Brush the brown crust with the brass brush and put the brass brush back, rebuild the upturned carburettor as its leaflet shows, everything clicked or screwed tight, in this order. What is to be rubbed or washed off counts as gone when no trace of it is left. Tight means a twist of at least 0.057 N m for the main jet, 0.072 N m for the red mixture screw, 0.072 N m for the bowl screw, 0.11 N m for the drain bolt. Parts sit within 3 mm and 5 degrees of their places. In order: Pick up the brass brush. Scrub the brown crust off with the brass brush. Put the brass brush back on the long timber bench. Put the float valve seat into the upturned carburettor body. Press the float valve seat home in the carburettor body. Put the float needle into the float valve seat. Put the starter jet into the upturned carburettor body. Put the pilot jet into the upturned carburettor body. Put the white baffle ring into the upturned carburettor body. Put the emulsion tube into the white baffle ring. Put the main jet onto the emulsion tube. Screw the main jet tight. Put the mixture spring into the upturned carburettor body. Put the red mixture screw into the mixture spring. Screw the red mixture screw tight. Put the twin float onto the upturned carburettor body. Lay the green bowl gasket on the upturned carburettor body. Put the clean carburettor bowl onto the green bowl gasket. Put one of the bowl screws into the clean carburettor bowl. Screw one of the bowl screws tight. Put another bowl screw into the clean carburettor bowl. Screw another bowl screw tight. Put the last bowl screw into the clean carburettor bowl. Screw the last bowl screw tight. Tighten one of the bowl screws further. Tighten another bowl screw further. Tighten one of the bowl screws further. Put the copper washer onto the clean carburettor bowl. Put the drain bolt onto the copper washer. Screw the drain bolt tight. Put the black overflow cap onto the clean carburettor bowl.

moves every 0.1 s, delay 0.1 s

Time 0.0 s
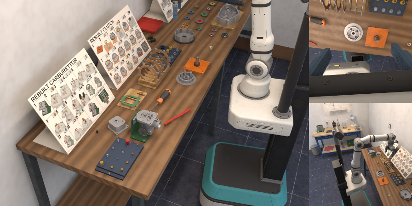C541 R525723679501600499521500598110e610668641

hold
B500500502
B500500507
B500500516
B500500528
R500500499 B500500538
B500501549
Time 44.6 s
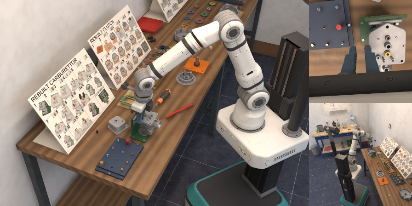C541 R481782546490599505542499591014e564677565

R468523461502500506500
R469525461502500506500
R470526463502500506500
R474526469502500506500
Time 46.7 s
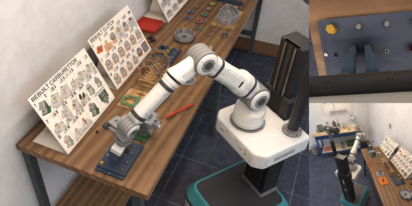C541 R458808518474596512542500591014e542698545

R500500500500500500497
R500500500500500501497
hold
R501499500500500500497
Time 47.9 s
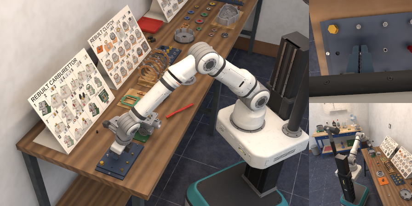C541 R458805519473596512542500591003e543697545

R517470521500500500506
R524467529
R528466535
R530469537
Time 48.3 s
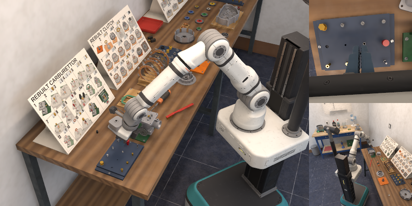C541 R466792528473596512542501591003e552687552

R530472538
R531473538
R532476539
R532481539
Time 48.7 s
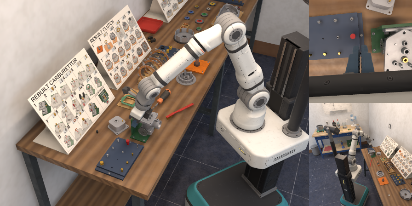C541 R479780544473596512542501591003e567676563

R530490536
R525499531
R515507519
R506511508
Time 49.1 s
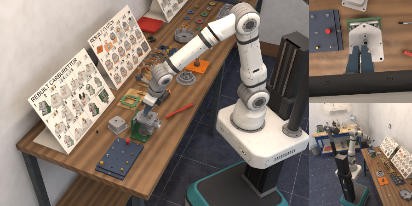C541 R490777558473596512542501591003e581670570

R501509502
hold
hold
hold
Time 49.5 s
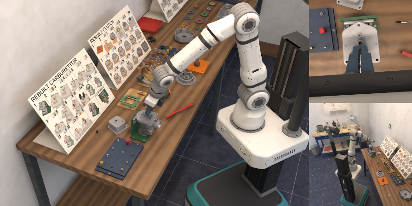C541 R491780559474596512542500591003e581670571

hold
R500500500
R500501500
R500503500
R500505500
R500506500
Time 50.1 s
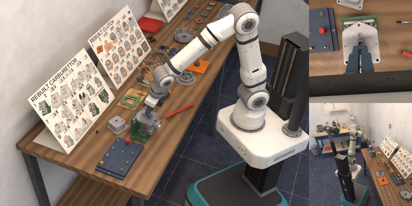C541 R491781559473596512542500591003e580670571

R500505500
hold
hold
hold
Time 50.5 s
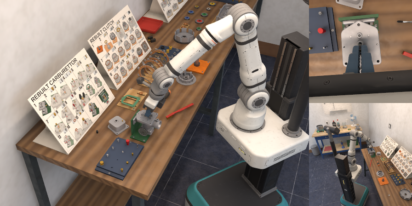C541 R491782559473596512542500591003e579671570

R500500500500500500510
R500500500500500500509
hold
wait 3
R501493500
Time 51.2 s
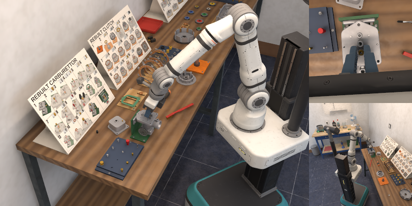C541 R491783559473596512542500591012e579671570

R500487499
R497485493498500496503
R493490483497500493500
R487504471496500490500
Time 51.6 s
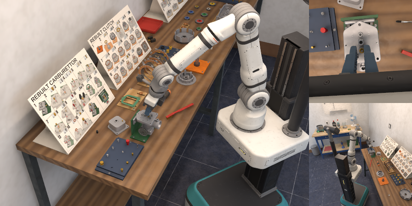C541 R491778558475596511542500591012e580670571

R483518462495500490500
R480530460495500490500
R482536463496500491500
R487537472496500493500
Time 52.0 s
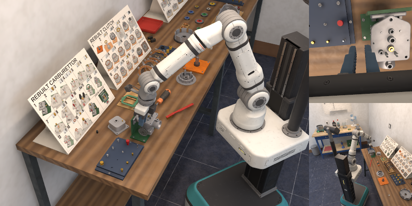C541 R484784544489599505542500591015e566676564

R492534480496500494500
R496526490497500495500
R499517496498500497500
R500508499
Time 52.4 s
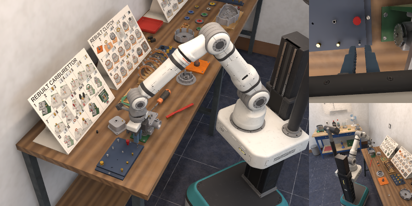C541 R480798535499600501542499591015e552685559

hold
hold
hold
hold
R500505501
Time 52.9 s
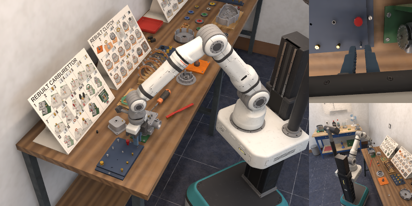C541 R480800534500600500542500591015e551686558

R500511501
R500513500
R500511500
R500506500
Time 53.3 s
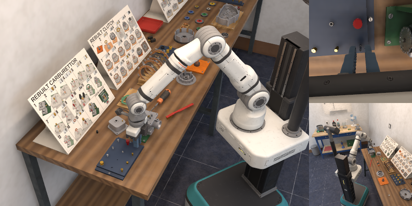C541 R480805535500600500542500591015e549687558

hold
hold
R501499500500500500485
hold
R500500500
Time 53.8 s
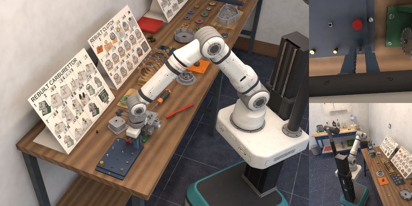C541 R480805535500600500542500591013e549688558

hold
hold
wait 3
R500495500
R500489500
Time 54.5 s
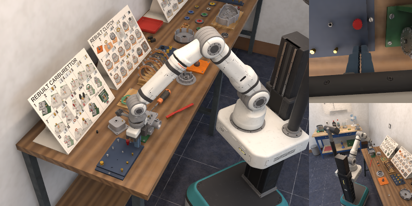C541 R480805535500600500542500591003e549688558

R501482501
R502477504
R506470510
R509463515
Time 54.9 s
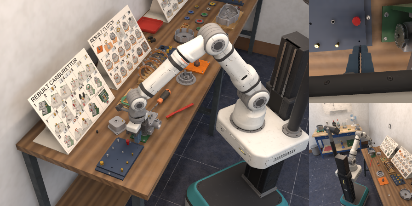C541 R481797536500600500542500591003e552685559

R513460521
R516462525
R517467527
R516473526
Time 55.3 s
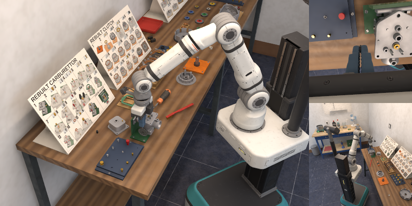C541 R486781545500600499542501591003e563677565

R513482522
R510491517
R506501510
R502507504
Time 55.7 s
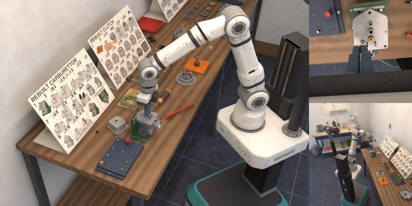C541 R492775553500600500542500591003e572673570

R500507501
R500503500
hold
hold
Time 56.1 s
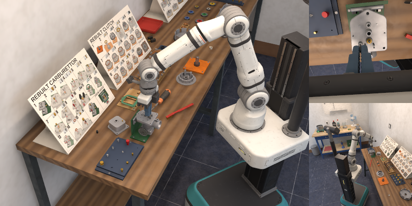C541 R492777554500600500542500591003e572673570

hold
R500501500
R500503500
R500505500
R500505500
R500505500
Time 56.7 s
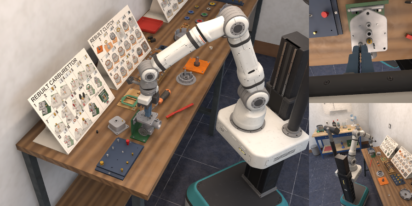C541 R492778554500600500542500591003e571673570

R500507500
R500509500
R500508500
R500507500
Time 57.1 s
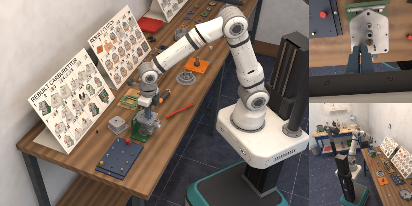C541 R492780554500600500542500591003e570674570

R500507500
hold
hold
R500504500
R500501500500500500511
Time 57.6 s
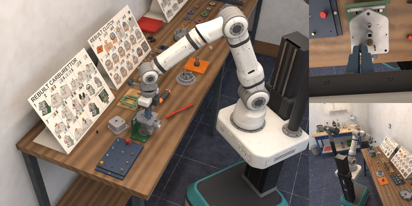C541 R492780554500600500542500591003e570674570

R500500500
hold
hold
hold
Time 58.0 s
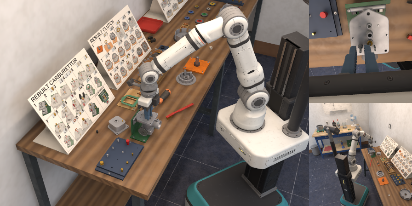C541 R492781554500600500542500591014e570674570

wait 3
R500493500
R499486499
R497486494
R492492486
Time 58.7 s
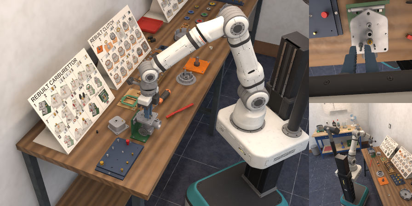C541 R492778554500600500542500591014e571673570

R486505476
R481516468500500499500
R479525464
R479529464
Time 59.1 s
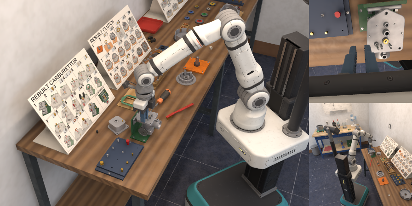C541 R487779544500600500542500591014e566676566

R480532466
R482534468
R485532473
R489528480
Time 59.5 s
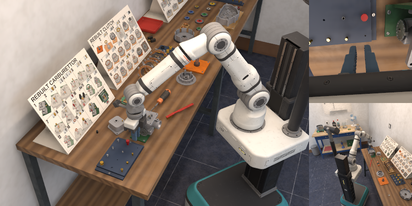C541 R478792530501600500542499591014e553685557

R493521489
R496515494
R499507498
hold
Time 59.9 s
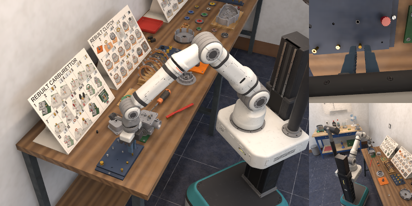C541 R475802524501600500542500591014e546691553

hold
R500500501
hold
R500500500
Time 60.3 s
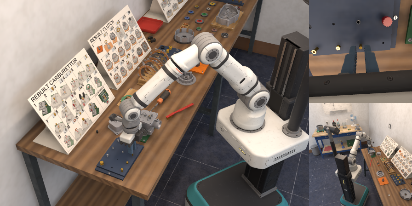C541 R475802524500600500542500591014e546691553

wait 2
R501505500
R501509500
R500511500
R500509500
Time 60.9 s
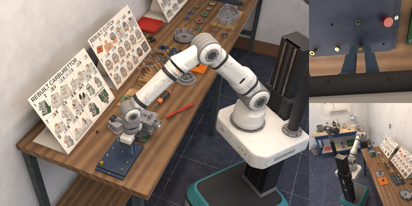C541 R475804524500600500542500591014e545692552

R500506500
hold
R500500500
R500500500500500500486
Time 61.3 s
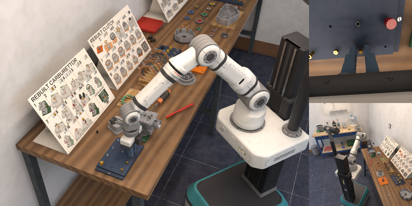C541 R475807524500600500542500591014e544693552

hold
hold
hold
hold
hold
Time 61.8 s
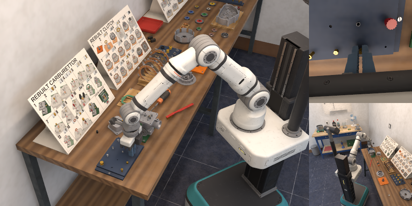C541 R475807524500600500542500591005e544693552

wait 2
R501494500
R501488501
R502481506
R503475514
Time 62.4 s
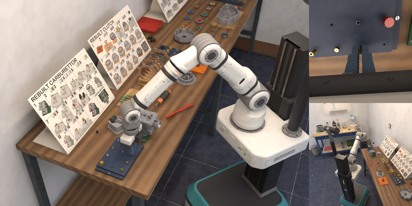C541 R475804524500600500542500591005e545692552

R506468525
R509464534
R511464541
R511466543
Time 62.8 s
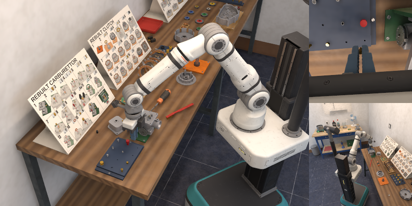C541 R478790535500600499542501591005e552685559

R512469545
R512472545
R511480542
R509489535
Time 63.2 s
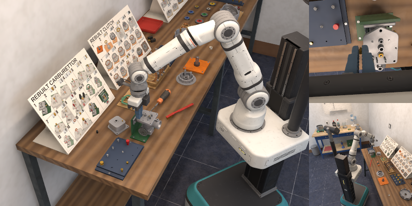C541 R482778554500600499542501591005e563677569

R505501522
R502508510
R500508503
hold
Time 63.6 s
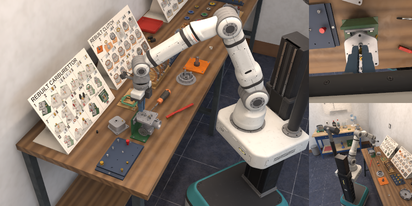C541 R484778562501600500542500591005e566676572

hold
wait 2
R500501500
R501503500
R501505500
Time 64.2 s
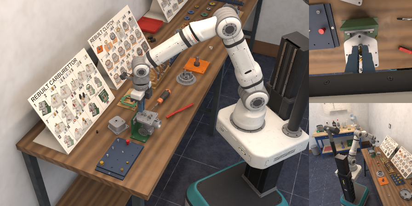C541 R484779562500600500542500591005e565676572

R500505500
R500505500
R500506500
R500507500
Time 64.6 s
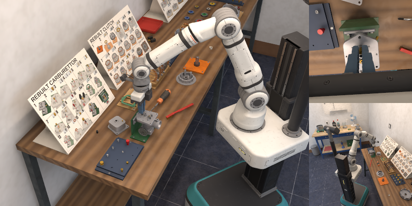C541 R484781562500600499542500591005e565676572

R500506500
R500508500
hold
R500508500
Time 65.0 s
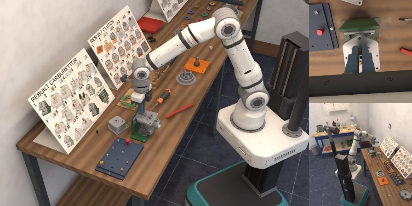C541 R484782562500600500542500591005e564676572

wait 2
R500504500
R500500500500500499510
R500500500500500500509
hold
